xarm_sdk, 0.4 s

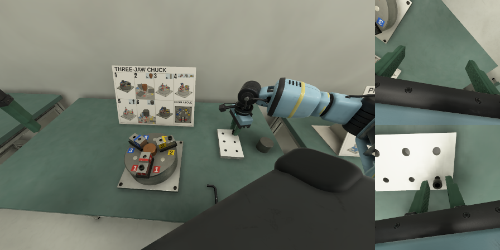R 455 -420 49, 0 -1 -100, 95 -31 1, 30. L 514 252 303, -1 0 -100, 0 100 0, 110. Base. Head -26 46. Camera 188 -35 507, 63 -30 -72, -44 -90 0
right.set_servo_cartesian([455.1, -419.6, 48.9, 179.7, 0.2, 71.8])
right.set_gripper_position(231)
left.set_servo_cartesian([514.1, 252.2, 303.4, -179.9, -0.4, -180.0])
left.set_gripper_position(850)
base.move(0.0, 0.0, 0.0)
head.move(-25.9, 45.9)

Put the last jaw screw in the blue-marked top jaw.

right.set_servo_cartesian([454.9, -419.6, 49.0, 179.7, 0.2, 71.8])
right.set_gripper_position(2)
left.set_servo_cartesian([514.0, 252.3, 303.3, -179.9, -0.4, -180.0])
base.move(0.0, 0.1, 0.0)
head.move(-25.8, 45.8)
